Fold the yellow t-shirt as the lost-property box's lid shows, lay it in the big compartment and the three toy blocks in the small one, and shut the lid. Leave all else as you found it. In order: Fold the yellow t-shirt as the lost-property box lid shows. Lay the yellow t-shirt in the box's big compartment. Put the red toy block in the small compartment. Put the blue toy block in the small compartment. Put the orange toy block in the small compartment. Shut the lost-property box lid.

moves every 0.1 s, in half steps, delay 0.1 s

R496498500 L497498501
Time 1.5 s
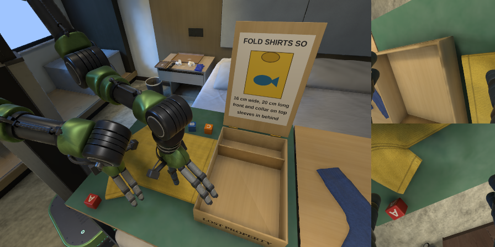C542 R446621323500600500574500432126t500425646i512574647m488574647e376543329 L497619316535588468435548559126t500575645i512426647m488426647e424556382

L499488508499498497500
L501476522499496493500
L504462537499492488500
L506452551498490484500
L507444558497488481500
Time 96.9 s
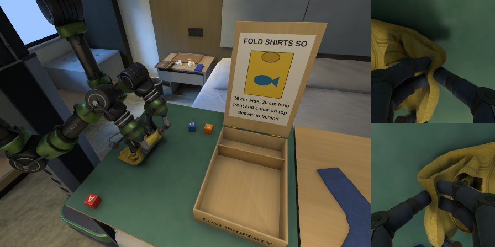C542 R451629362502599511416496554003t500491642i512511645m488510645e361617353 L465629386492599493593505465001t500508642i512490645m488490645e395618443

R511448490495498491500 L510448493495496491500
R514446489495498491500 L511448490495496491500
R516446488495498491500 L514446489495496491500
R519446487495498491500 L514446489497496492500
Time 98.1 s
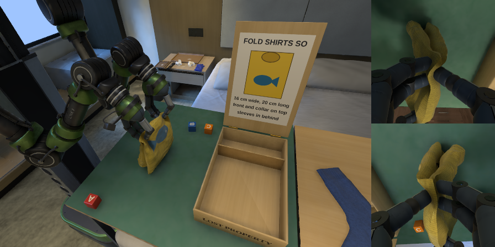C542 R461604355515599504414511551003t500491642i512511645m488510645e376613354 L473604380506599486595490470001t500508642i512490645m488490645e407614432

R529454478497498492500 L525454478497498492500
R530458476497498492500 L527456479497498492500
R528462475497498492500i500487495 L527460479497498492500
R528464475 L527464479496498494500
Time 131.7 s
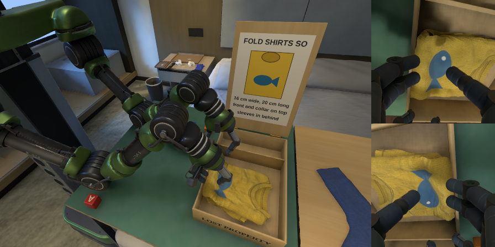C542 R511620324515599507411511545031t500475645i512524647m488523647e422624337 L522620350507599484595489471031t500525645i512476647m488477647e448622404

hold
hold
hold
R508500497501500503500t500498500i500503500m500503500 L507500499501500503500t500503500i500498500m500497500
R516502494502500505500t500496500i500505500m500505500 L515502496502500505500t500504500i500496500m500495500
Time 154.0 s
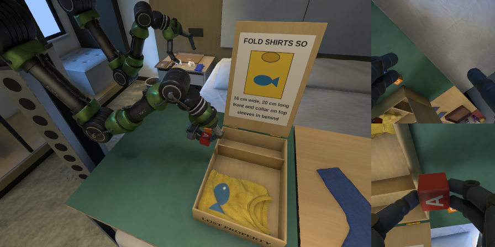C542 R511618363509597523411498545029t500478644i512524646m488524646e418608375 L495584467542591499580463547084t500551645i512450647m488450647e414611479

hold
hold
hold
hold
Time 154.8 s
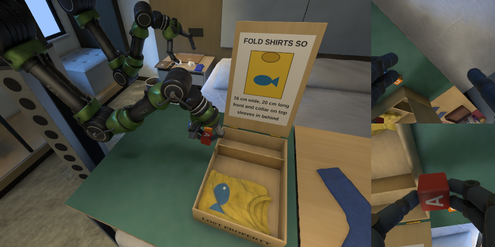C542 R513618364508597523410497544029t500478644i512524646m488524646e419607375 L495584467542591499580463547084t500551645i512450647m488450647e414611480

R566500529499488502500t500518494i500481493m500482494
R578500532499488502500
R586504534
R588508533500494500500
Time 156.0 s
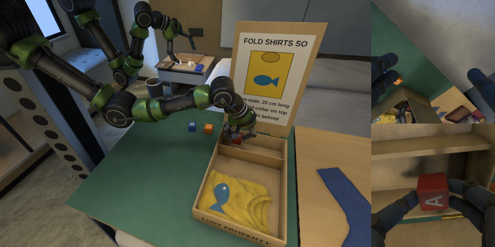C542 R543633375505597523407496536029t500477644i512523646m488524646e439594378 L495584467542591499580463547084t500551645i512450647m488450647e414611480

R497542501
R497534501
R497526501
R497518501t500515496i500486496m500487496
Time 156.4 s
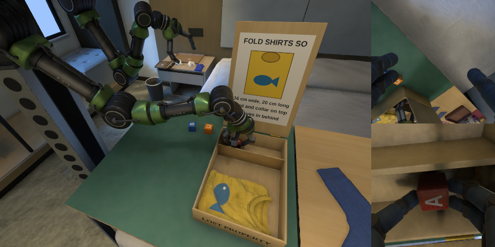C542 R543640375505597523407496537029t500477644i512523646m488524646e438595378 L495584467542591499580463547084t500551645i512450647m488450647e414611480

Rt500505499i500495499m500495499
R497504501t500499500i500501500m500501500
Rt500498500i500502500m500502500
Rt500497500i500503500m500503500
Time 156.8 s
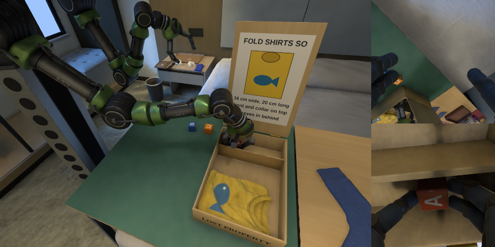C542 R543642375505597523407496537032t500475645i512524646m488525646e437595378 L495584467542591499580463547084t500551645i512450647m488450647e414611480

Rm500503500
Ri500502500m500502500
Rt500498500
Rt500498500i500502500m500501500
Rt500498500
hold
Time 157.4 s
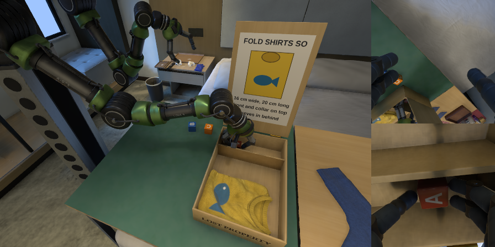C542 R543642375505597523407496537039t500471645i512528646m488528646e437595378 L495584467542591499580463547084t500551645i512450647m488450647e414611480

hold
Rt500499500
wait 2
R497484501
R497468501
R498444499
R493428501
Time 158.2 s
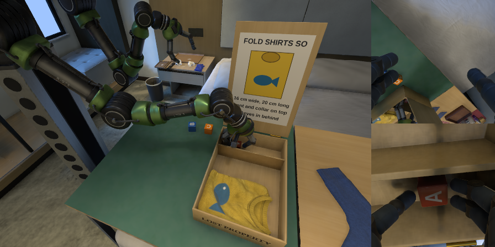C542 R543640375505597523407496537041t500470645i512529646m488528646e438595378 L495584467542591499580463547084t500551645i512450647m488450647e414611480

R477414507498498499500
R455412517497498497500
R426430533493494490500
R405456547490492487500t500497500i500503500m500503500
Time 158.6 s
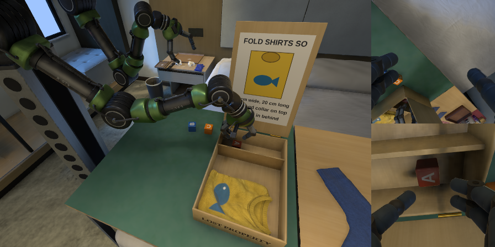C542 R540629375506597523407497536041t500470645i512529646m488528646e437595378 L495584467542591499580463547084t500551645i512450647m488450647e414611480

R393478564488488482500
R391490572487486481500t500495500i500505500m500505500
R395500580487484481500
R399506584488482484500
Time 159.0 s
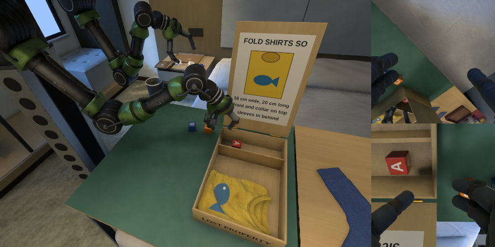C542 R525623383514598517405508531047t500467645i512531646m488531646e422606383 L495584467542591499580463547084t500551645i512450647m488450647e414611480

R404514589489482486500
R407522588489482486500
R412536586491484490500
R419550578492486492500
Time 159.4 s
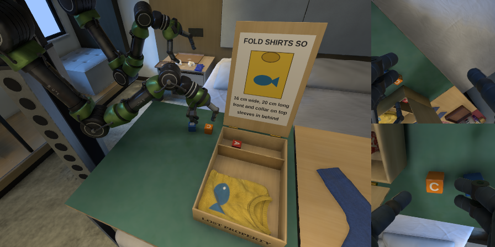C542 R510625397521597512404518521051t500465645i512534646m488533646e405614388 L495584467542591499580463547084t500551645i512450647m488450647e414611480

R439564563
R461574544
R480572526
R490566513
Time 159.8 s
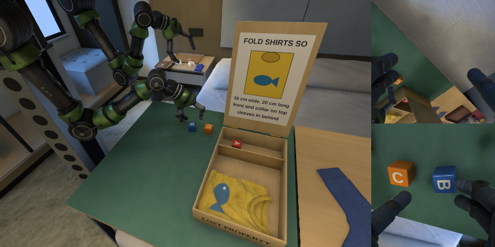C542 R500634407524597510404522515051t500465645i512534646m488533646e391617389 L495584467542591499580463547084t500551645i512450647m488450647e414611480

R494554504
R497540501
R498526499
R498512499
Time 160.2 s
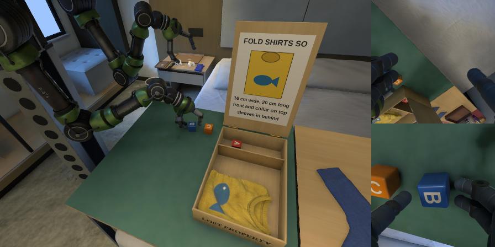C542 R498643409524597510404522515051t500465645i512534646m488533646e387618388 L495584467542591499580463547084t500551645i512450647m488450647e414611480

hold
hold
hold
Rt500508500i500492500m500492500
Rt500512500i500489500m500489500
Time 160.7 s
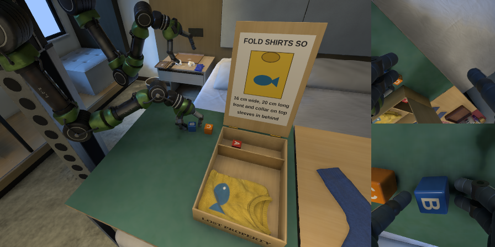C542 R498645409524597511404522515051t500465645i512534646m488533646e387618388 L495584467542591499580463547084t500551645i512450647m488450647e414611480

Ri500489500m500489500
Rt500502500i500499500m500499500
Rt500508498i500495499m500494499
Rt500517494i500488496m500487496
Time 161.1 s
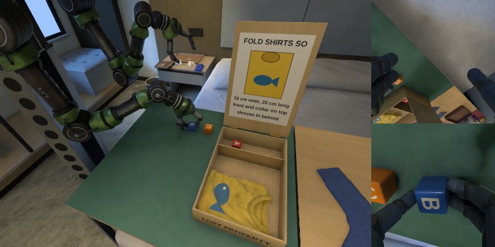C542 R498645409524597511404522515035t500473645i512525646m488525646e387618388 L495584467542591499580463547084t500551645i512450647m488450647e414611480

Rt500522491i500483494m500483494
Rt500519492m500483494
Rt500520493i500481495m500481494
Ri500481494
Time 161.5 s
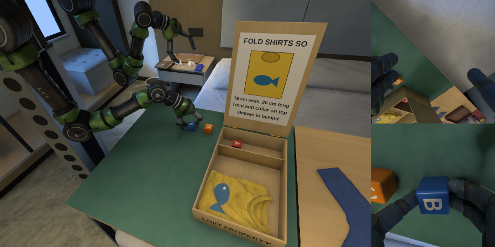C542 R498645409524597511404522515030t500477644i512524646m488524646e387618388 L495584467542591499580463547084t500551645i512450647m488450647e414611480

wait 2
R498486499
R499470497
R503448493
R509432484500502500500
R524418467500510500500
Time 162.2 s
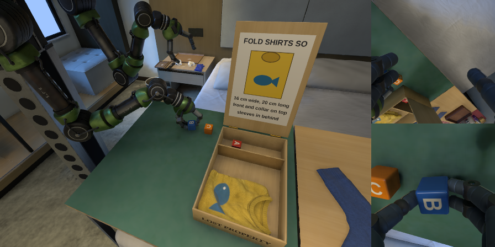C542 R499642408524597511404522515030t500477644i512524646m488524646e388618388 L495584467542591499580463547084t500551645i512450647m488450647e414611480

R540414450500518500500
R557422436500522500500
R569434428499524497500
R579448421499522497500
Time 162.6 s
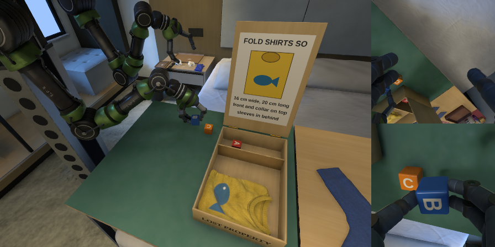C542 R504629402525597509405522521030t500477644i512524646m488524646e396616389 L495584467542591499580463547084t500551645i512450647m488450647e414611480

R584458419498520495500
R588468419498518495500
R590476420498514495500
R593486423496510494500
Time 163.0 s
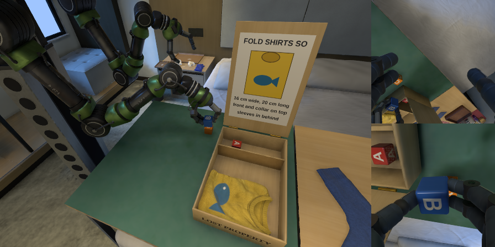C542 R517622389527596506408524532030t500477644i512524646m488524646e409612387 L495584467542591499580463547084t500551645i512450647m488450647e414611480

R598494427497508492500
R604500437497506492500
R608504443497504492500
R611508451497502492500
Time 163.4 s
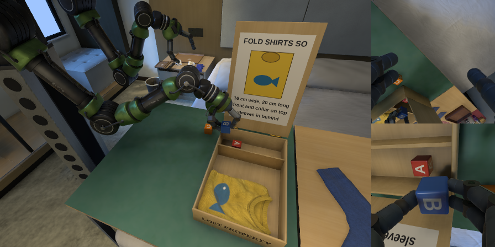C542 R533621378530595503411527536030t500477644i512524646m488524646e421607384 L495584467542591499580463547084t500551645i512450647m488450647e414611480

R612512454497502492500
R611524457498502495500
R606534457
R592548466
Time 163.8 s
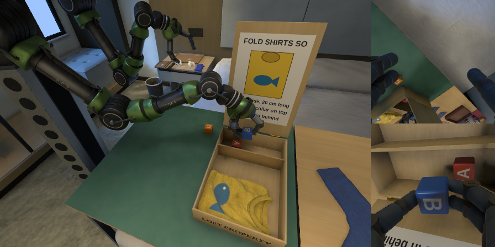C542 R551623370533594501412530537030t500477644i512524646m488524646e434598381 L495584467542591499580463547084t500551645i512450647m488450647e414611480

R574556471
R549564482
R529564489
R515560496
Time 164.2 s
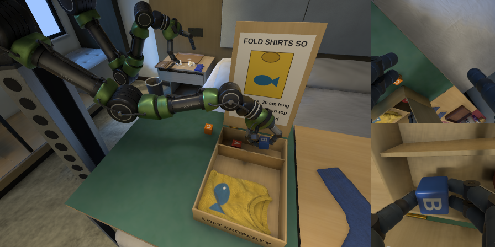C542 R565631365533594501412530538030t500477644i512524646m488524646e445588379 L495584467542591499580463547084t500551645i512450647m488450647e414611480

R508550497
R503540499
R500528500t500514496i500486496m500485496
R497516501t500505499i500495499m500495499
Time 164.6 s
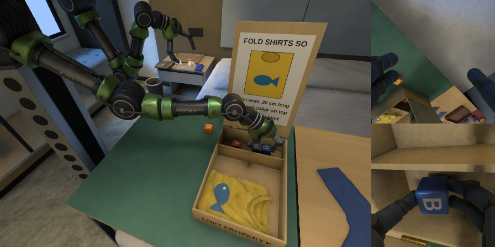C542 R567640364533594501413530538030t500477644i512524646m488524646e447585378 L495584467542591499580463547084t500551645i512450647m488450647e414611480

Rt500499500i500501500m500501500
Rt500498500i500502500m500502500
Rt500497500i500503500m500503500
hold
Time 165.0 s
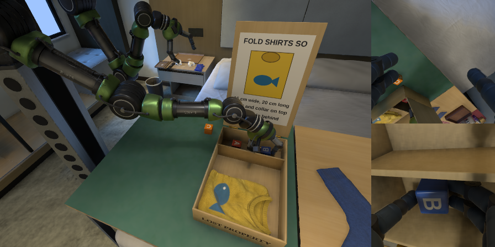C542 R567643364534594501413531538034t500475644i512526646m488526647e447585378 L495584467542591499580463547084t500551645i512450647m488450647e414611480

Ri500502500
hold
hold
hold
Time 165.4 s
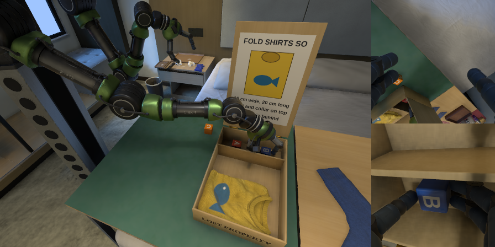C542 R567643364534594501413531538038t500473644i512528646m488528647e447585378 L495584467542591499580463547084t500551645i512450647m488450647e414611480

hold
hold
Rt500498500i500501500m500501500
Rt500498501
Rt500497501
Rm500501500
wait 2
R497482501
R495466502
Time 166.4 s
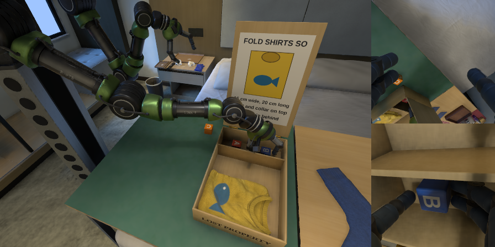C542 R567643364534594501413531538042t500470645i512529646m488529647e447585378 L495584467542591499580463547084t500551645i512450647m488450647e414611480

R495442502
R489426504
R471412511
R446410522
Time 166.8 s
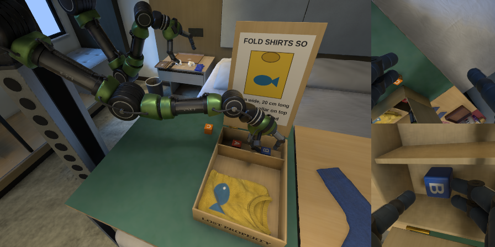C542 R567634364534594501413531538042t500470645i512529646m488529647e446586378 L495584467542591499580463547084t500551645i512450647m488450647e414611480

R417428533
R397450540501500503500t500497500i500503500m500503500
R384472545502500505500
R380484548503500508500t500497500i500503500
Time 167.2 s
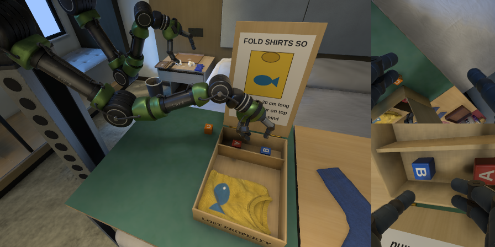C542 R555624369534594501413531538045t500469645i512530646m488530647e438595381 L495584467542591499580463547084t500551645i512450647m488450647e414611480

R379490551
R382494555501498507500
R382498559501498507500
R384500565
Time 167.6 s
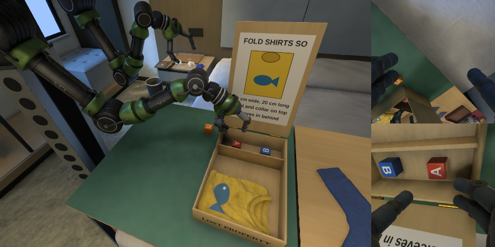C542 R536622376531595502412528537048t500467645i512532646m488532647e424605384 L495584467542591499580463547084t500551645i512450647m488450647e414611480

R386506565499498506500
R391510572498498505500
R409520582497496507500
R434532591496498509500
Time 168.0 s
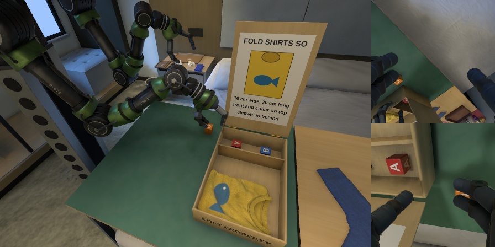C542 R518623387528596502410526536048t500467645i512532646m488532647e411612387 L495584467542591499580463547084t500551645i512450647m488450647e414611480

R467546588495498511500
R496558577497498512500
R517564556497498512500
R526566535498498510500
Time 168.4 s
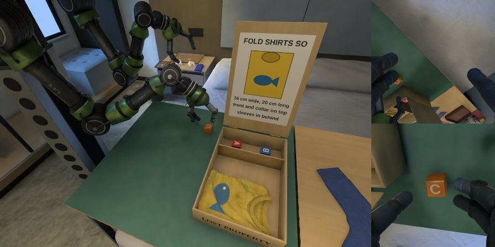C542 R513630400523597500409521535048t500467645i512532646m488532647e406614391 L495584467542591499580463547084t500551645i512450647m488450647e414611480

R521562516500498509500
R513556506503498508500
R506544501504498506500
R503534499504498506500
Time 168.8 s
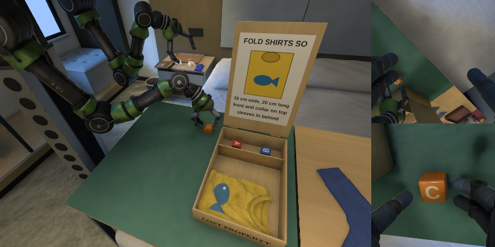C542 R516640403517598500407516534048t500467645i512532646m488532647e409612392 L495584467542591499580463547084t500551645i512450647m488450647e414611480

R501520498503500503500
hold
hold
hold
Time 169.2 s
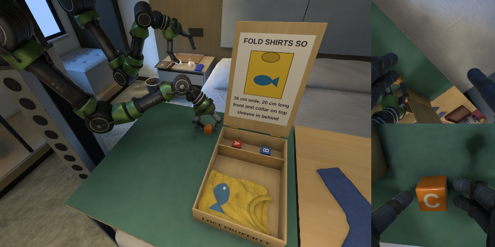C542 R517644403515599502407514534048t500467645i512532646m488532647e409612392 L495584467542591499580463547084t500551645i512450647m488450647e414611480

hold
R497498501
Rt500503500i500498500m500498500
R499500502t500504500i500497500m500497500
R500502500t500503500
Rt500510500i500490500m500489500
Rt500505499i500496499m500496499
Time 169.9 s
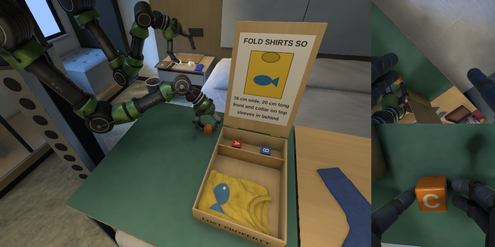C542 R517644403515599502407514534043t500469645i512530646m488530647e409612392 L495584467542591499580463547084t500551645i512450647m488450647e414611480

Rt500513497i500490498m500490498
Rt500499500i500495500m500501500
Rt500503500i500498500m500497500
Rt500511497i500491498m500490498
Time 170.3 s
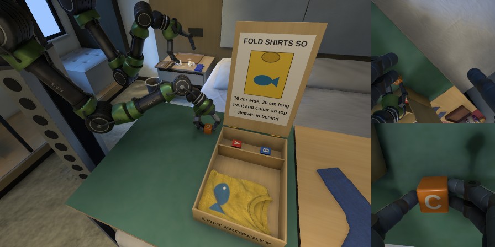C542 R517644403515599502407514534032t500476645i512524646m488525646e409612392 L495584467542591499580463547084t500551645i512450647m488450647e414611480

Rt500521492i500486495m500484495
Rt500523490i500483494m500483494
Rt500522491i500482494m500481494
Rt500521492
